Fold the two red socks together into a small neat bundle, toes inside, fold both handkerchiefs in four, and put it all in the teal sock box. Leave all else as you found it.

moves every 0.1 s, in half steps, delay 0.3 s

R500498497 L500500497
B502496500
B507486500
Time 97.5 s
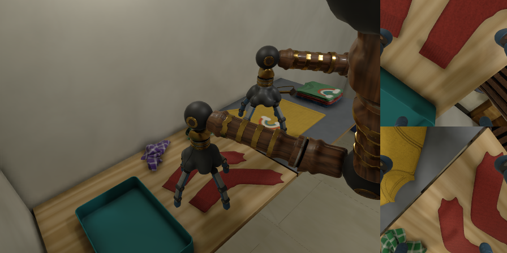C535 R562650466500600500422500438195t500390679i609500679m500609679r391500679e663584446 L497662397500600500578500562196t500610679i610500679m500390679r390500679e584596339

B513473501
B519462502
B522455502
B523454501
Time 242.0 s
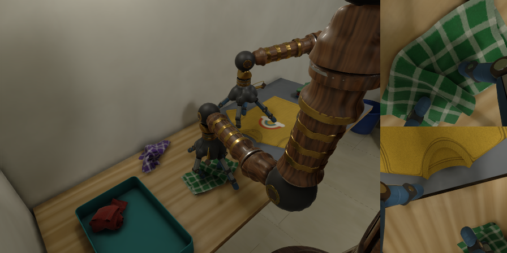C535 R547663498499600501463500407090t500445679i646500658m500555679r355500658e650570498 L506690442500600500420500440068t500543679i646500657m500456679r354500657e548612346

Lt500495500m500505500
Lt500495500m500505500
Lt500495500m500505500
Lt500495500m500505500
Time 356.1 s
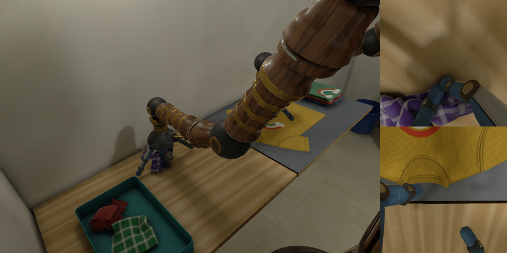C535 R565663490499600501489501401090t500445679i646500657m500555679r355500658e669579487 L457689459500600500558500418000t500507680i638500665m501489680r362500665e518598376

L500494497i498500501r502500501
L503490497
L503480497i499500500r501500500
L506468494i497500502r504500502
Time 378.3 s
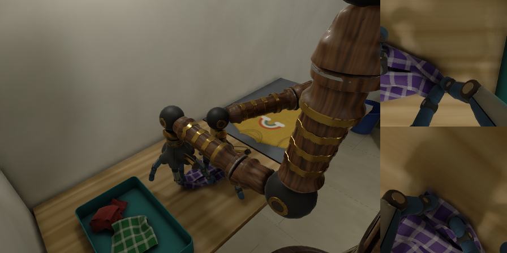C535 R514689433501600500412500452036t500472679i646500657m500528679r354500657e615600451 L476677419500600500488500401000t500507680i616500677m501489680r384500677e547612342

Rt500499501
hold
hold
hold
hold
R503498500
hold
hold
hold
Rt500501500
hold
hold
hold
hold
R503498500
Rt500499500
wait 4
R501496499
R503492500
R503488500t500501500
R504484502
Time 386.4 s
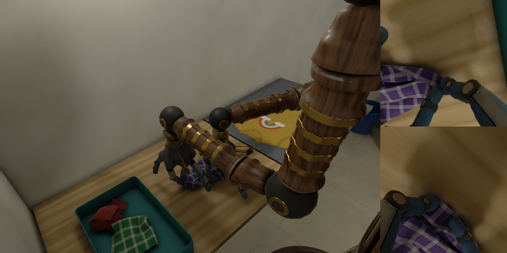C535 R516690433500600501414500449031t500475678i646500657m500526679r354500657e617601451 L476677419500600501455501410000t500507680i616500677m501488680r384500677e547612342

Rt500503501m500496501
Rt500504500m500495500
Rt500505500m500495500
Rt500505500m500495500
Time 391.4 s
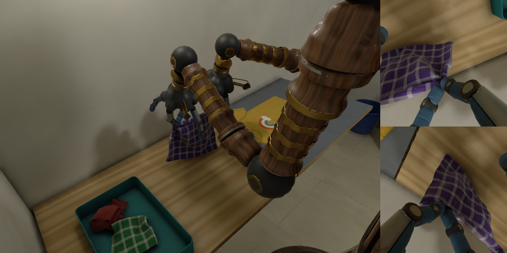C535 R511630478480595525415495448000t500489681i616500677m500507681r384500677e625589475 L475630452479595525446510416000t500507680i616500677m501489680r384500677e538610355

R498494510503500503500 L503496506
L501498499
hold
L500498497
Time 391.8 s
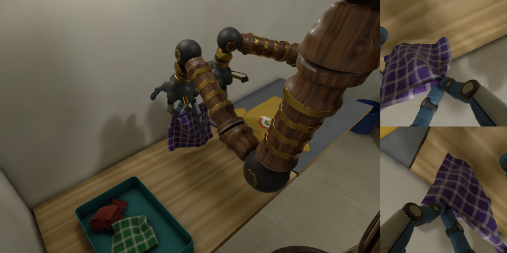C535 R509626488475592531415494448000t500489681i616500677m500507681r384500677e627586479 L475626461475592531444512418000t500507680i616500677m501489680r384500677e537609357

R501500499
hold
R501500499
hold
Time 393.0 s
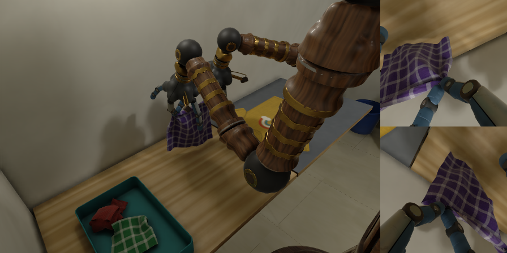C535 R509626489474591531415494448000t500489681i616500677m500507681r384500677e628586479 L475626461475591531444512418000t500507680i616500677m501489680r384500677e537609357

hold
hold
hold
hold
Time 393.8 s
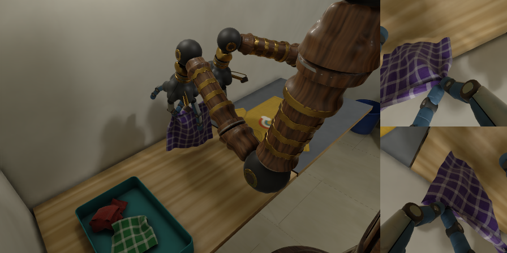C535 R509626489474591531415494448000t500489681i616500677m500507681r384500677e628586479 L475626461475591531444512418000t500507680i616500677m501489680r384500677e537609357

hold
hold
hold
hold
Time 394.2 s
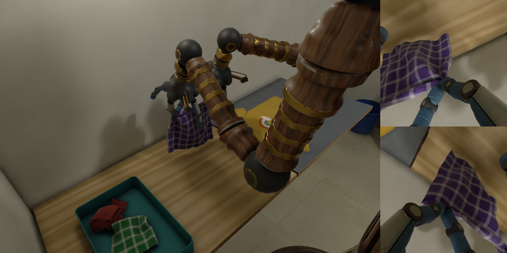C535 R509626489474591531415494448000t500489681i616500677m500507681r384500677e628586479 L475626461475591531444512418000t500507680i616500677m501489680r384500677e537609357

hold
hold
hold
hold
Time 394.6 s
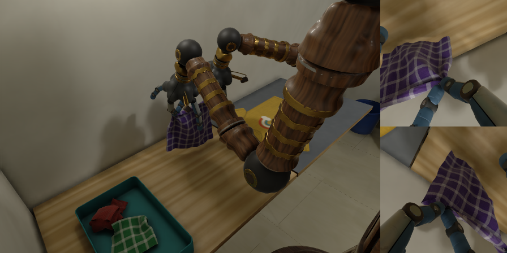C535 R509626489474591531415494448000t500489681i616500677m500507681r384500677e628586479 L475626461475591531444512418000t500507680i616500677m501489680r384500677e537609357

hold
hold
hold
hold
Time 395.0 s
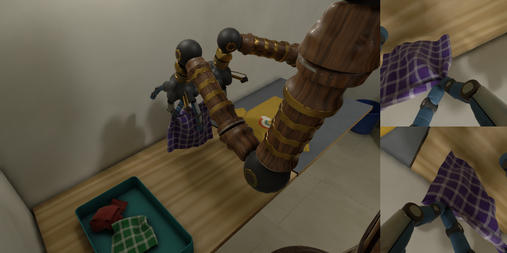C535 R509626489474591531415494448000t500489681i616500677m500507681r384500677e628586479 L475626461475591531444512418000t500507680i616500677m501489680r384500677e537609357

hold
hold
hold
R504504496499500499500 L504508496
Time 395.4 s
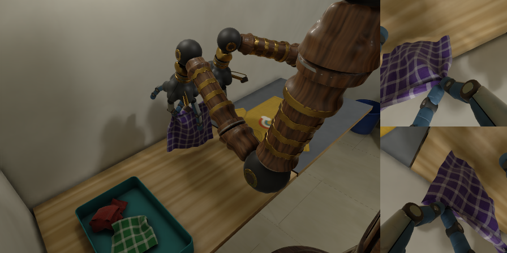C535 R509626489474591531415494448000t500489681i616500677m500507681r384500677e628586479 L475626461475591531444512418000t500507680i616500677m501489680r384500677e537609357

R509514492497500497500 L506520492497500497500
R512528486494500494500 L512538486494500494500
R516540479492500491500 L516552482490500493500
R522548471487500490500 L522560474489500491500
R529552464487500490500 L528558465487500490500
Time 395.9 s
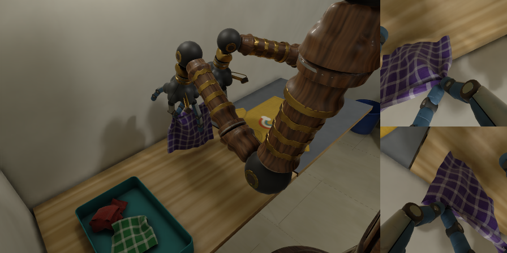C535 R510628488475592530415494448000t500489681i616500677m500507681r384500677e628587479 L475628460475592531444512418000t500507680i616500677m501489680r384500677e538609356

R538552456487500490500 L535554455487500490500
R544552447486500488500 L541550450487500490500
R546550444486500488500 L544548447486500488500
R545554443487500490500e520522472 L544550447486500488500
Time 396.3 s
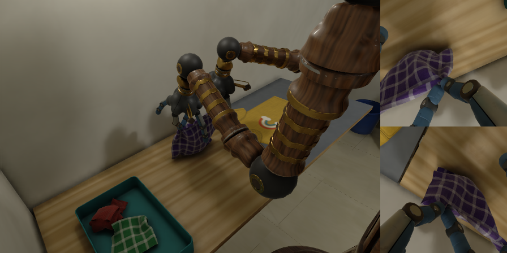C535 R514638482482596523415496448000t500489681i616500677m500507681r384500677e629590474 L480640455482596523445509417000t500507680i616500677m501489680r384500677e540610353

R545556446487500490500 L542552449487500490500
R545558446489500488500 L541552450487500490500
R545558446489500488500 L541554450487500490500
R545558446487500490500 L541554450489500491500
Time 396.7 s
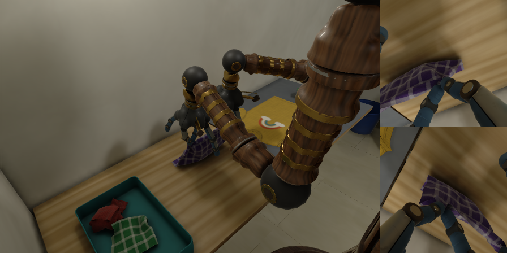C535 R524650470489599513414497448000t500489681i616500677m500507681r384500677e634596467 L489652443490599514445506417000t500507680i616500677m501489680r384500677e546612347

R544556447489500491500 L539552451490500493500
R542554449493500493500 L539550451492500494500
R541550450496500496500 L538548453493500496500
R539546451497500497500 L538544453
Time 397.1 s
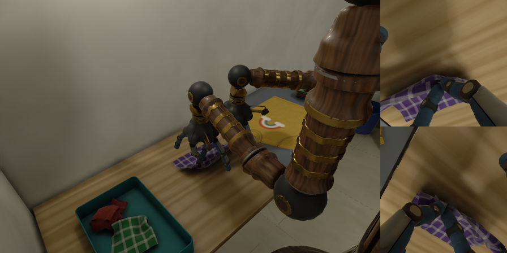C535 R534663458496600504414499449000t500489681i616500677m500507681r384500677e640602458 L498664432497600505446502416000t500507680i616500677m501489680r384500677e552613340

R538542453 L538540456
R538540456 L535538458
R533534463 L530534462
R526528469 L525528468e530494477
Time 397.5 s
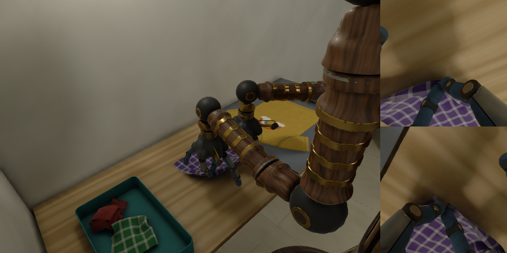C535 R542674447500600500414500449000t500489681i616500677m500507681r384500677e647605451 L506675422500600500446500416000t500507680i616500677m501489680r384500677e559613332

R517520478 L517520478
R510512487 L512512486
R506504494 L506504494
hold
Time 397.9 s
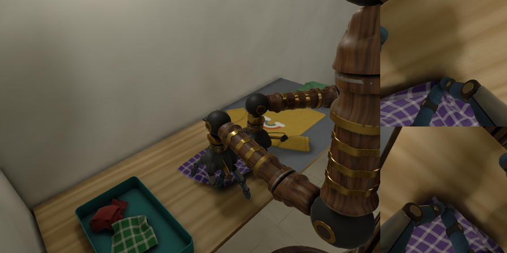C535 R549682439500600500414500449000t500489681i616500677m500507681r384500677e653605450 L513682414500600500446500416000t500507680i616500677m501489680r384500677e566612324

hold
R500500497
hold
R503500497 L503500497
R504504499 L503502494
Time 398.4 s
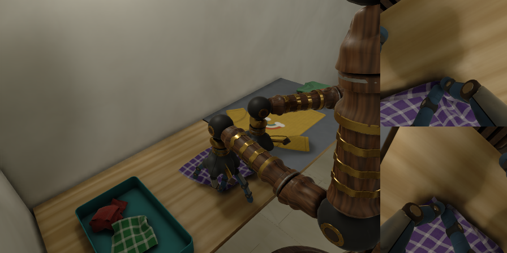C535 R551684438500600500414500448000t500489681i616500677m500507681r384500677e653605450 L514684412500600500446500416000t500507680i616500677m501489680r384500677e568611323

R506510497 L506504492
R507516493 L509508489
R507516493 L509508489
R506512494 L506506492
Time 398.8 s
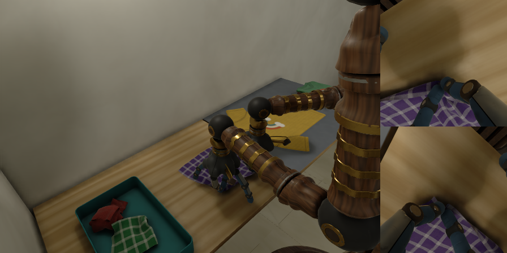C535 R551685437500600500414500448000t500489681i616500677m500507681r384500677e653605450 L515684412500600500446500416000t500507680i616500677m501489680r384500677e568611322

R504506496
R503502497
hold
hold
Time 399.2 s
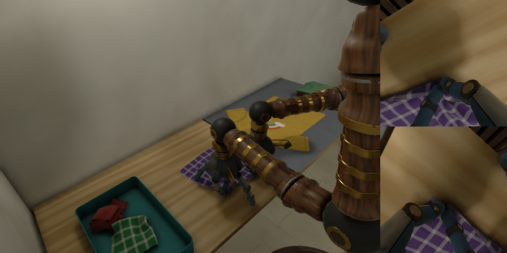C535 R552688436500600500414500448000t500489681i616500677m500507681r384500677e654605450 L516686410500600500446500416000t500507680i616500677m501489680r384500677e569611321

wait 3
R503500500t500533475i501500499m500455462r499500500
Rt500517486i512500494m500475479r489500494
R504500502t500491498i517500491m500506495r476500486
R507500502t500482499i522500486m500527502r478500486 L502500496
R510500504t500480501i518500488m500526500r484500489 L499500490
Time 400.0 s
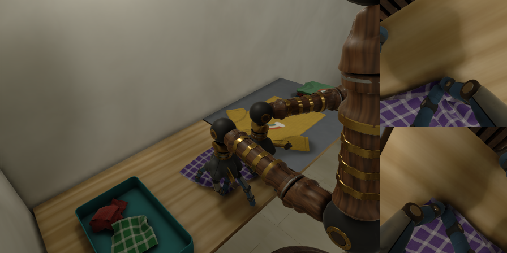C535 R552688436500600500414500448000t500489681i616500677m500507681r384500677e654605450 L516686410500600500446500416000t500507680i616500677m501489680r384500677e570611321

R511498503i514500489m500520501r494500495 L496498487
R511496503t500497500m500505499 L493498481
R510496504r495500496 L492500477
R508494506r496500496 L492500477
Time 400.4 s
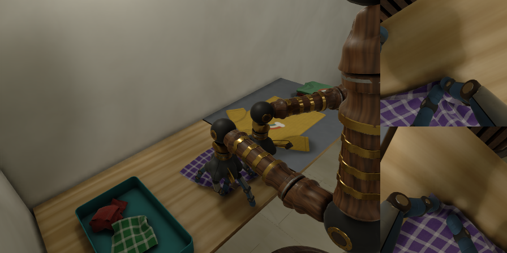C535 R553689437500600500414500449032t500473679i638500664m500525680r362500664e655605451 L516686409500600500446500416000t500507680i616500677m501489680r384500677e570611320

R506492503r497500497 L491498479
R506494500r497500497 L492498483
R504496499r496500496 L496500490
L500500494
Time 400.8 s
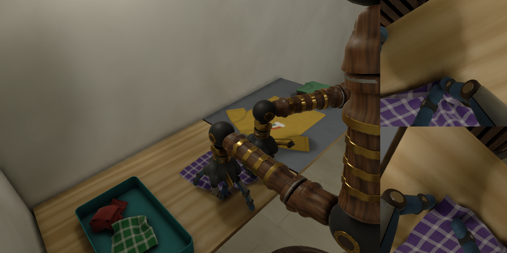C535 R555688438500600500414500448041t500470679i646500658m500530679r357500660e657604453 L514686405500600500446500416000t500507680i616500677m501489680r384500677e571610318

hold
Rr497500497
hold
hold
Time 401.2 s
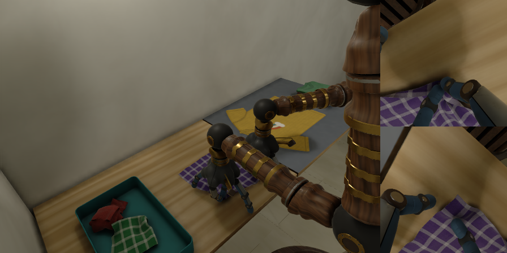C535 R556687438500600500414500449041t500470679i646500657m500530679r357500660e658603454 L513686403500600500446500416000t500507680i616500677m501489680r384500677e572610317

Rr497500497
hold
R501498499
Rr497500497
hold
Rr497500497
Rr497500497
R500496500t500494500m500506500r497500497 Lt500472478i503500498m499540467r497500499
R500492500t500489500m500511500r497500497 L500498497t500499493i514500492m499510488r486500492
R500488497t500484500m500516500 L499498496t500531501i517500491m499473499r479500487
R500482497t500483500m500517500 L499498493t500544501i522500486m499461501r475500484
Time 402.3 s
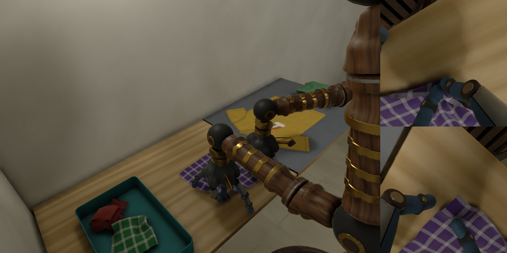C535 R556687438500600500414500448041t500470679i646500657m500530679r361500663e658603454 L513686403500600500446500416000t500507680i616500677m501489680r384500677e572610317

R501476499t500489500 L497496491t500539502i517500487m500458504r482500487
R503472500m500507500r494500495 L497494491t500519498i512500490m500476501r490500492
R503468503500494500500 L497484491t500505499i507500494
R501462507500486500500e501494513 L495468491m500497500r497500497
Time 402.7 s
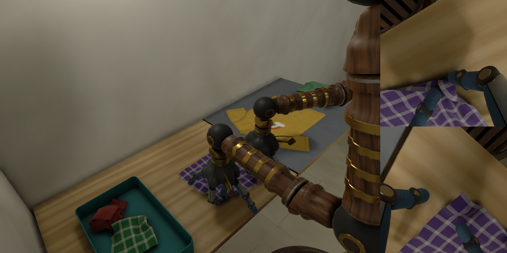C535 R556684438500600500414500448072t500453679i646500657m500545679r363500665e658603454 L513686402500600500446500416043t500534680i634500668m500471677r364500665e572610317

R501458513500478500500r495500496e501490521 L492454494500496500500r495500496
R505458517500468500500r495500496e499482537 L489448497500492500500
R510468519500458500500r495500496e500474550 L482454501500480500500r497500497
R511482517500448500500r496500496e500468558 L473468507500466500500
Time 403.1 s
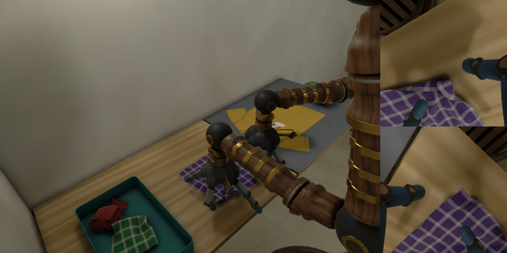C535 R556678439500600500417500444084t500448679i646500657m500552679r361500663e659602456 L512682401500600500446500416085t500552679i646500657m500448678r357500661e573610316

R512492516500442500500e499464562 L469482511500456500500
R515496513500440500500r497500497e497460564 L466488511500452500500
R515498513500438500500r495500496e496458562 L466490511499452499500
R515498513499438499500 L466492511500452500500
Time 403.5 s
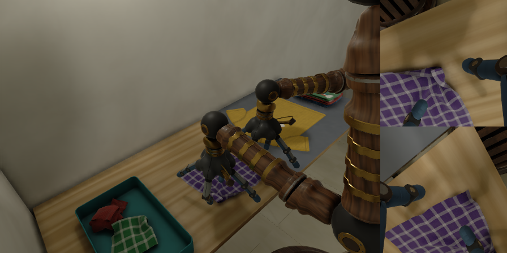C535 R558671443500600500438500422084t500448679i646500657m500552679r356500660e659597467 L508673401500600501459500409085t500552679i646500657m500447679r354500657e572610319

R514498512499440499500r498500498 L464492512500450500500
R512498513499440501500 L466490513500450500500
R505498514499440501500 L469490516500452500500
R495496515500438500500e471454547 L474492519503452500500
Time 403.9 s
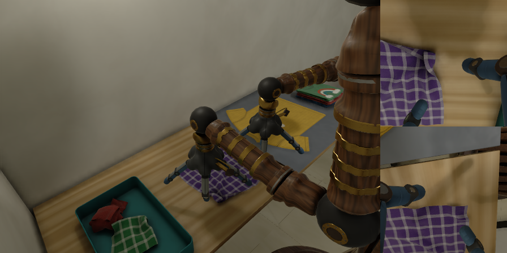C535 R561671447500600500481500402084t500448679i646500657m500552679r354500658e658587480 L500671404500600500495500400085t500552679i646500657m500447679r354500657e568612325

R486494514500438500500e462456542 L478492521501452499500
R480494514500440500500e455456540 L480490522500452500500
R470492515500444500500e447458534 L487490527500454500500
R454490513500452500500 L497492531501460501500
